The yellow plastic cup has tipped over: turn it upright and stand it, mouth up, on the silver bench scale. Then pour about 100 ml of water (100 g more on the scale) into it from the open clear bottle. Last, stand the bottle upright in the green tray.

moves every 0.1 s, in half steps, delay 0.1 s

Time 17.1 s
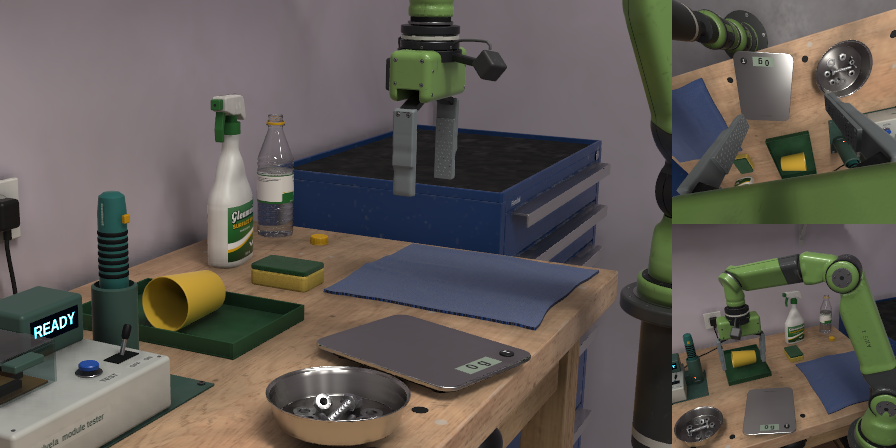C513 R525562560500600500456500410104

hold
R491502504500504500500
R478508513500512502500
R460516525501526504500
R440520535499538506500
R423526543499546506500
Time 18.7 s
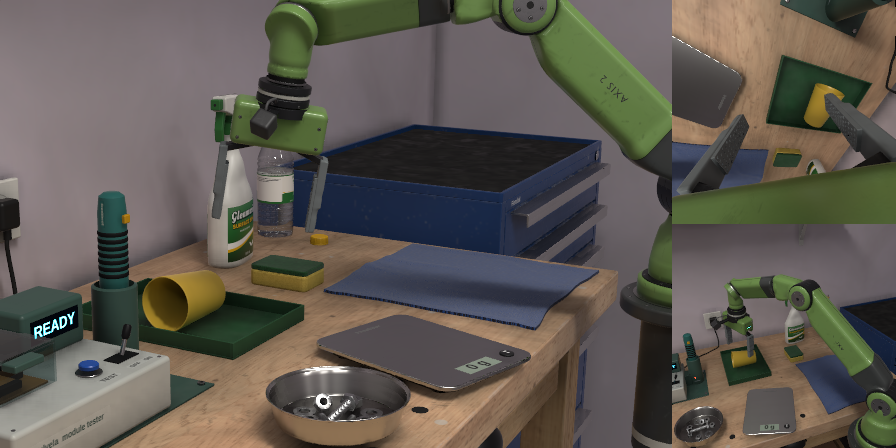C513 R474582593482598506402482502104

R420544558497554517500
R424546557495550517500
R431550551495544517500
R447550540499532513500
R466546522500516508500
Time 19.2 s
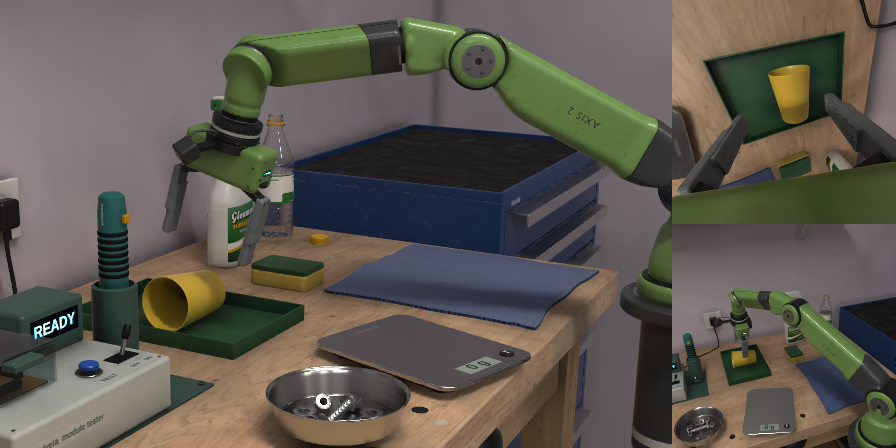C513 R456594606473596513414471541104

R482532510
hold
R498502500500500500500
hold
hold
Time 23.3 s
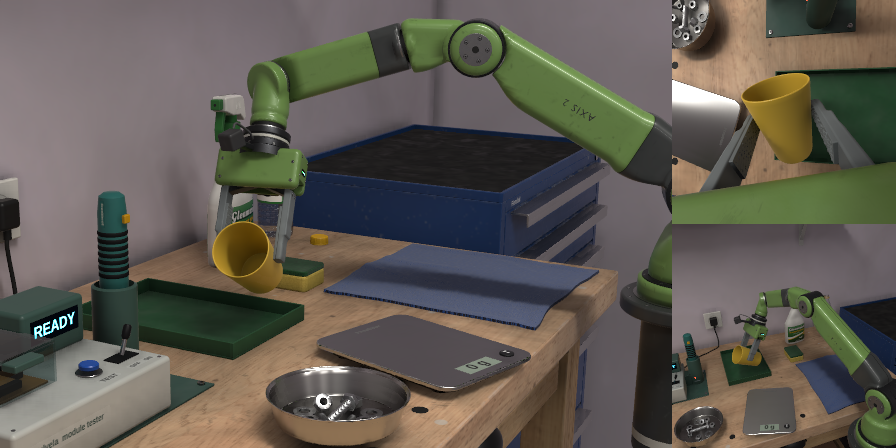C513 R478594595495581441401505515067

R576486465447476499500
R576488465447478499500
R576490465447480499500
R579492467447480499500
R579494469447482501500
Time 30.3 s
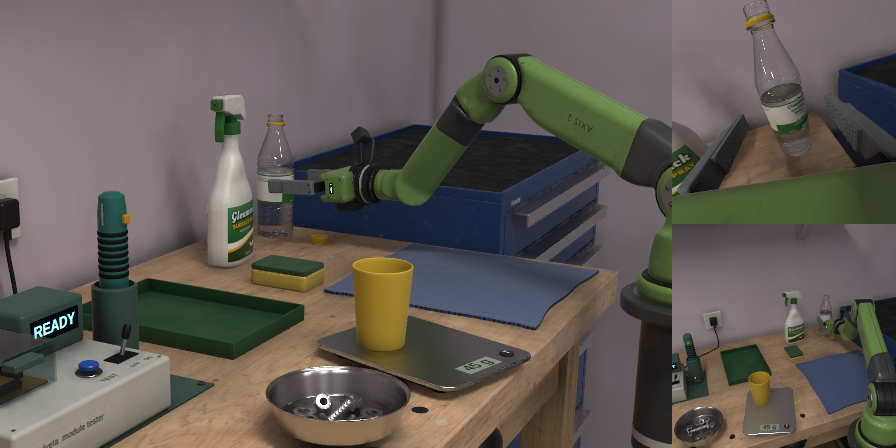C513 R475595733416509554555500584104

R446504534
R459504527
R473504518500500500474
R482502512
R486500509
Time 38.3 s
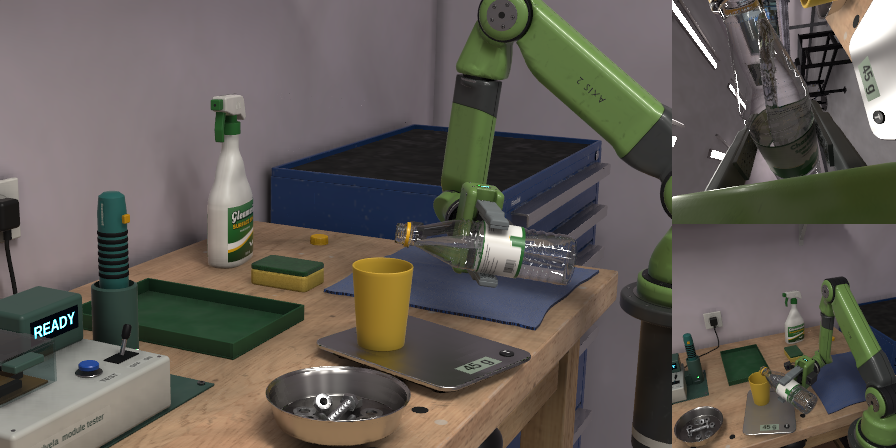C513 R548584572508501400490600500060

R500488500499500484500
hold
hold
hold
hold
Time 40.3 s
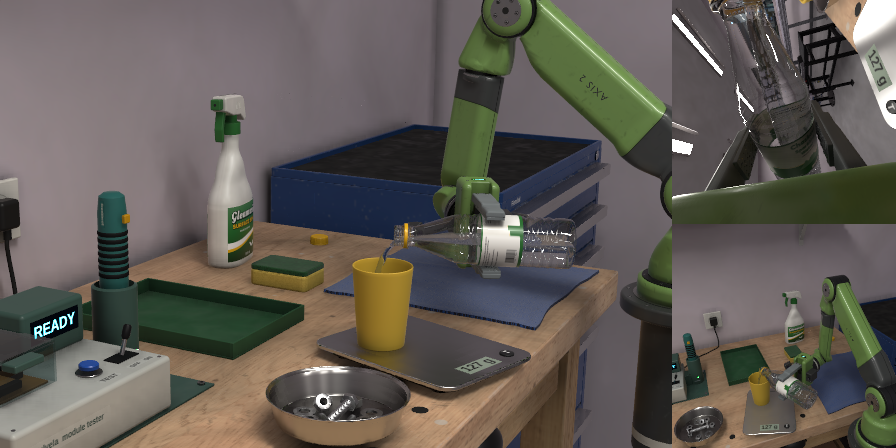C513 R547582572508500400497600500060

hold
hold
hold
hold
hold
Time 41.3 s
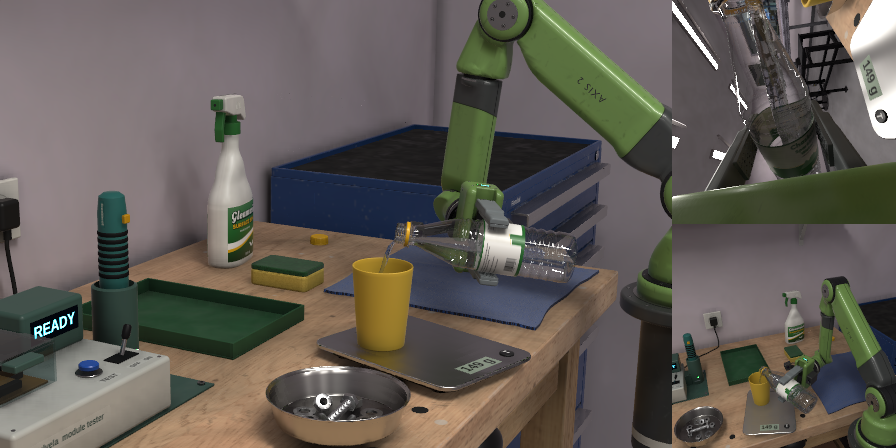C513 R548586572508501400480598500060

R498514500501500535500
R496506501502500528500
R498500500501500516500
hold
R500500498
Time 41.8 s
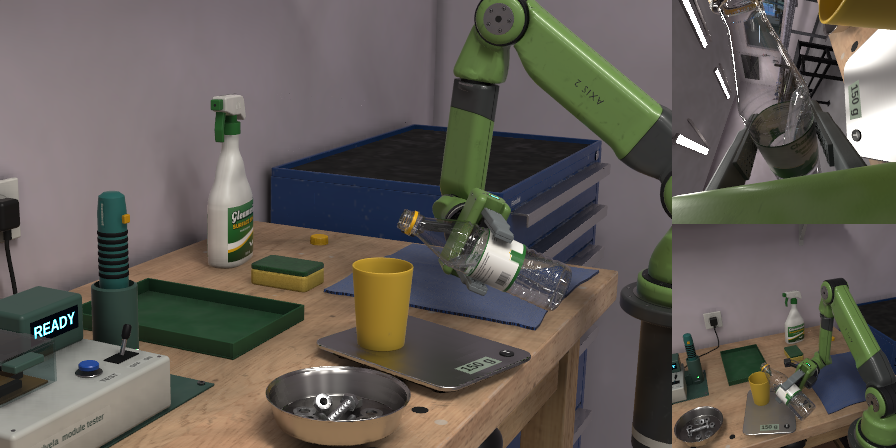C513 R547587572507504400460592501060

hold
R500500500
hold
hold
R498500500500500508500
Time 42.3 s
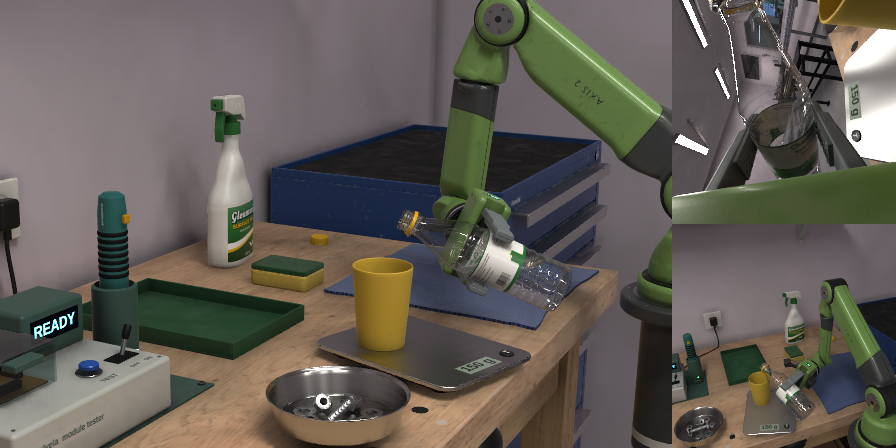C513 R547588572507504400460592501060

R496500499500500518500
R494492499500500531500
R494484501501500543500
R488474511501502551500
R480468523503506554500
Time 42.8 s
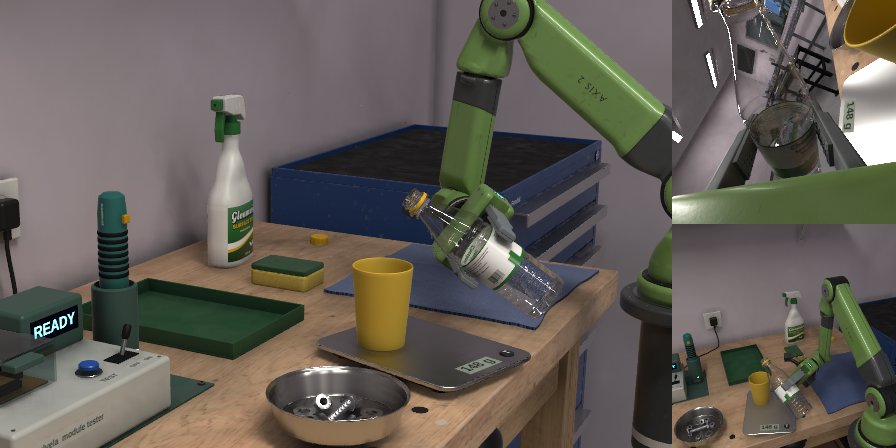C513 R545584574505507400431572502060

R466462542505510554500
R453462559507514554500
R439470568509518551500
R426478573509522551500
R411488572508524547500
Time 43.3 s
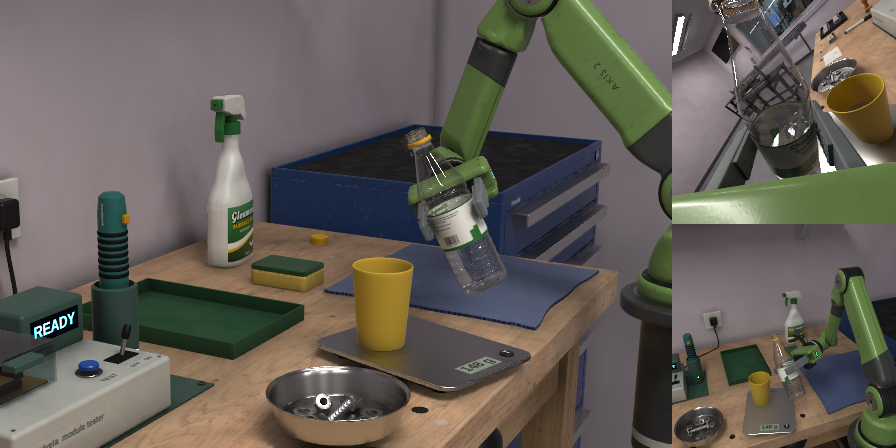C513 R532577588488512401408536516060

R398496567508524545500
R385502555509526541500
R375504545506528538500
R368510532503528524500
R362516525501528512500
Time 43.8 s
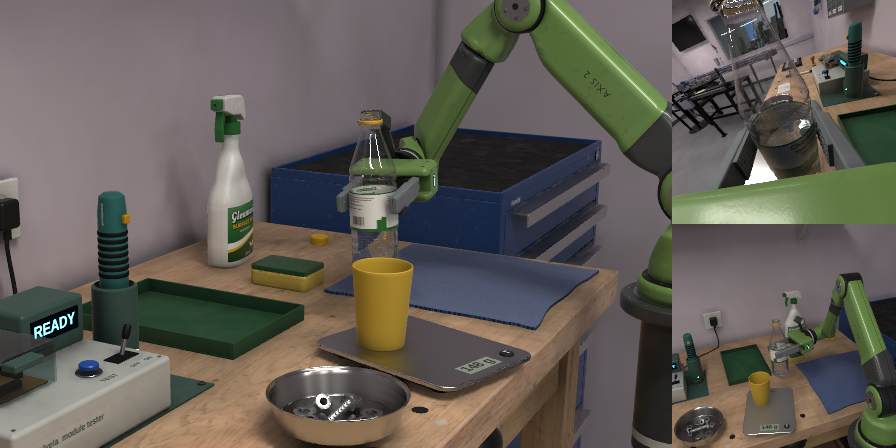C513 R502577601463509408407502537060

R361518517501528504500
R362520513500530500500
R363524511500530498500
R371528511500528498500
R391532509500524498500
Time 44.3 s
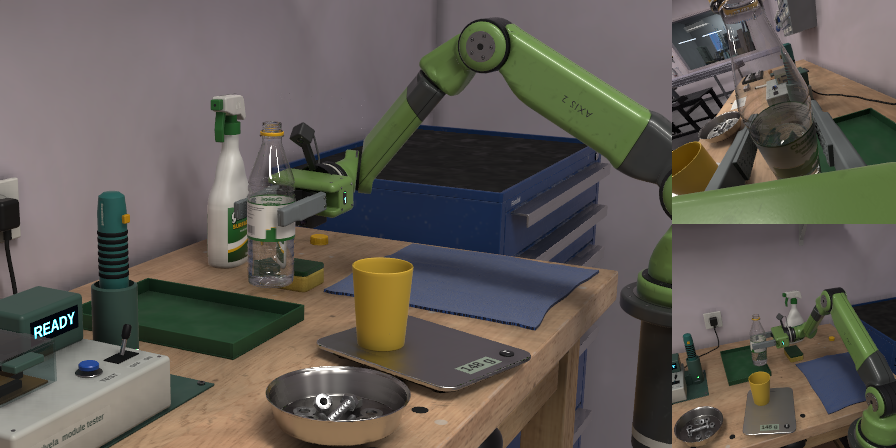C513 R468583605442509419418500558060

R417536505500520498500
R453544502
R482548500
R498542498
R500530498
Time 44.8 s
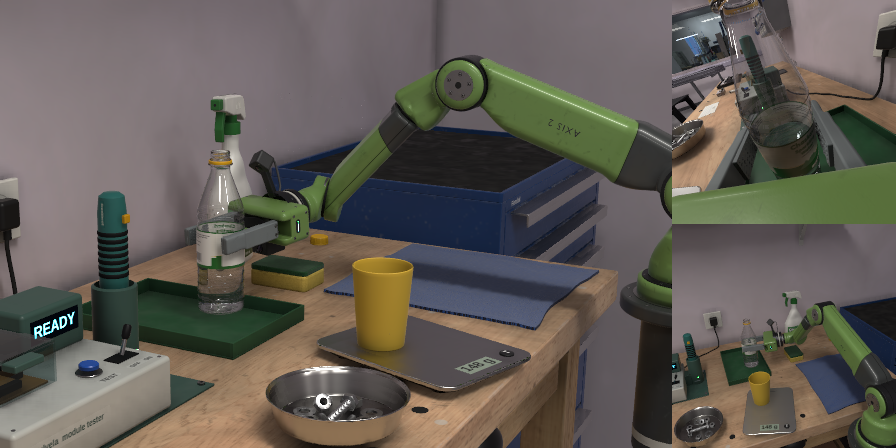C513 R457594606436509424424500565060

hold
hold
hold
R502500500
hold
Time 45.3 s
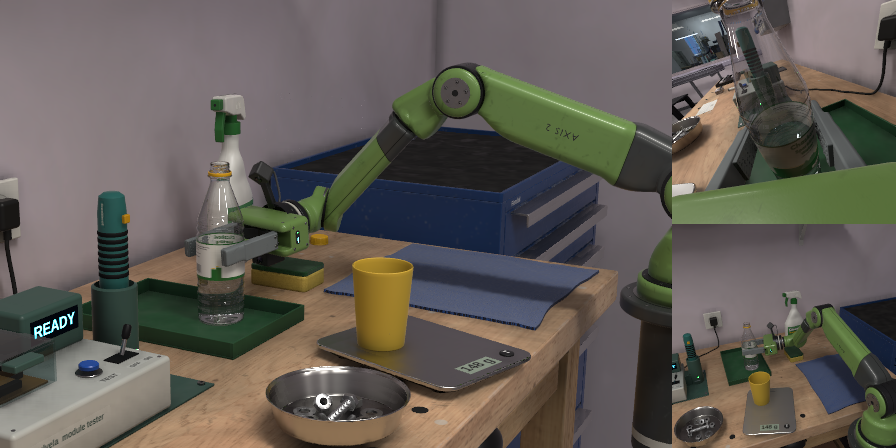C513 R457595606436509424424501565060

R500500500
R500500500500500502525
hold
hold
hold
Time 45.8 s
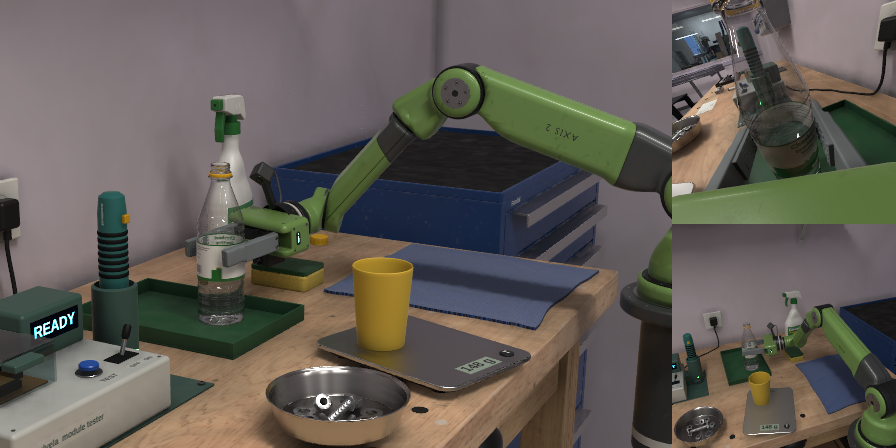C513 R457595606436509424424500565071

hold
hold
R505498505500500500519
R514494516
R527488533
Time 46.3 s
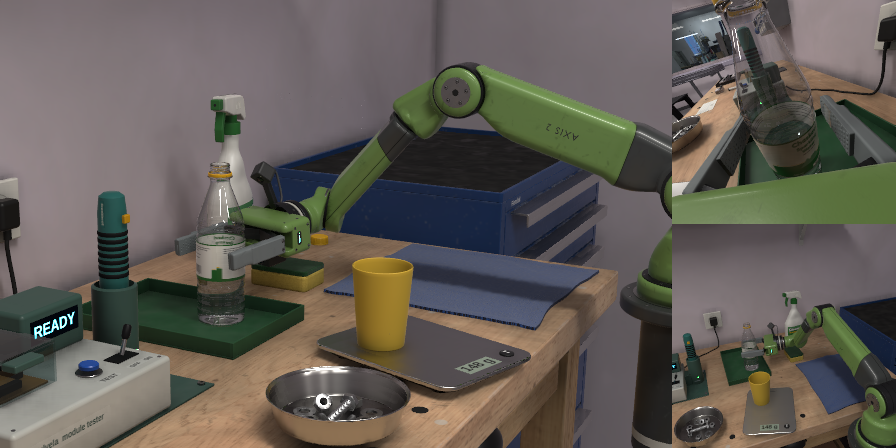C513 R458595607435509424424500565104

R541482551
R552478561
R554474564
R548478555
R535484542
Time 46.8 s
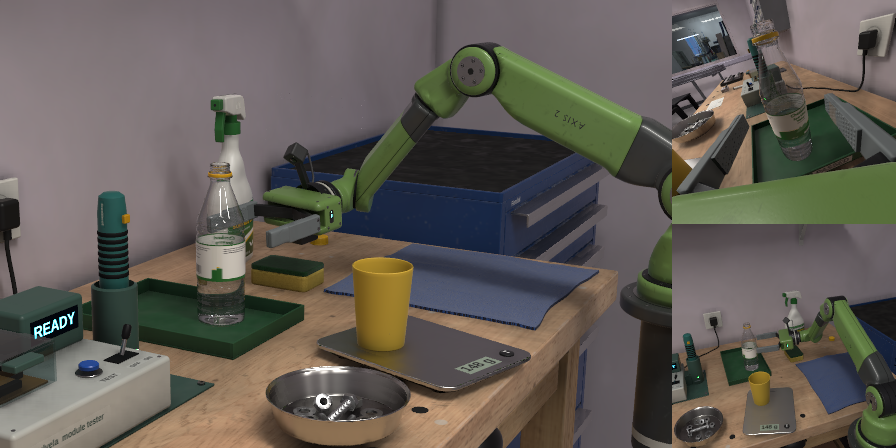C513 R470589621435509424424500565104

R521490524
hold
R502500502
hold
hold
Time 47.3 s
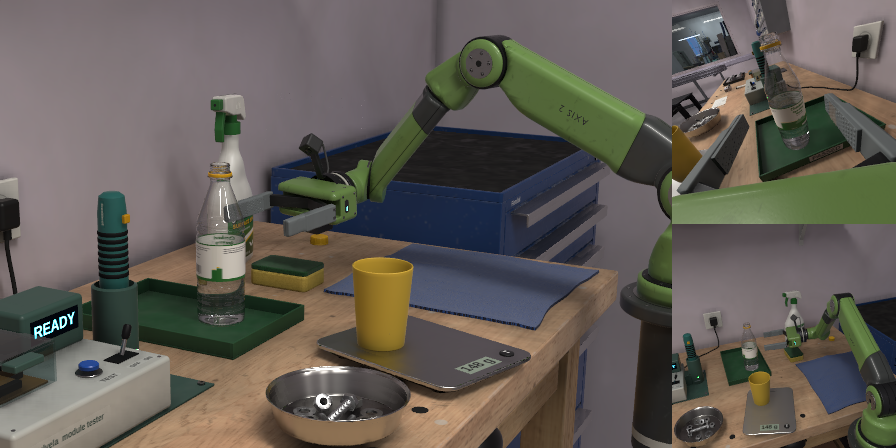C513 R473588624436509424424500565104

hold
R500500500
hold
hold
hold
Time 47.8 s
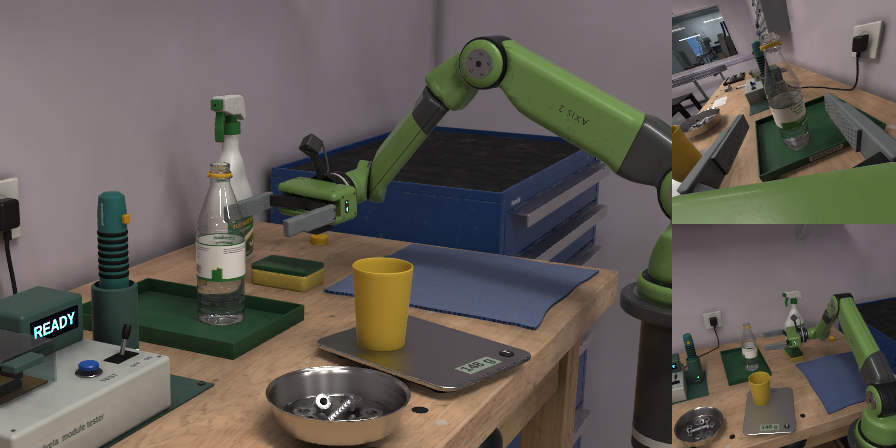C513 R473588624436509424424500565104

hold
hold
hold
hold
hold
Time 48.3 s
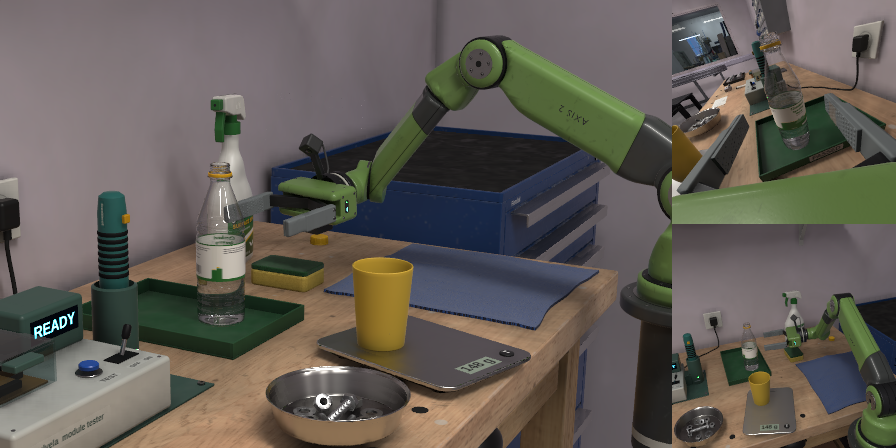C513 R473588624436509424424500565104

hold
hold
hold
hold
hold
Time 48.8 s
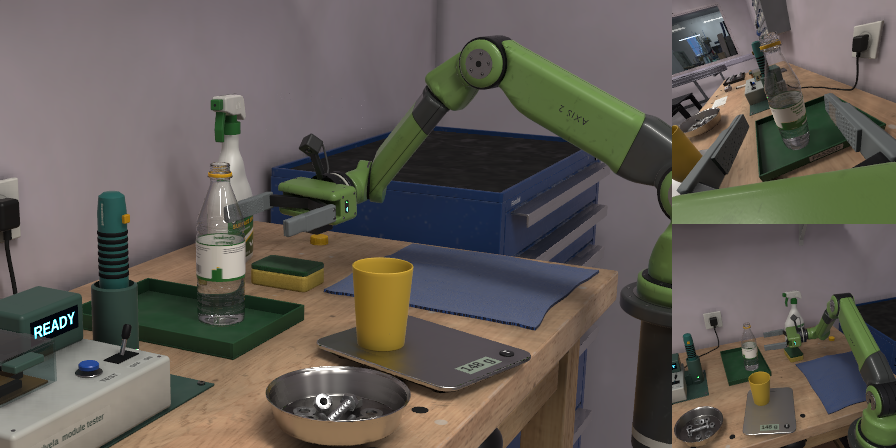C513 R473588624436509424424500565104

done
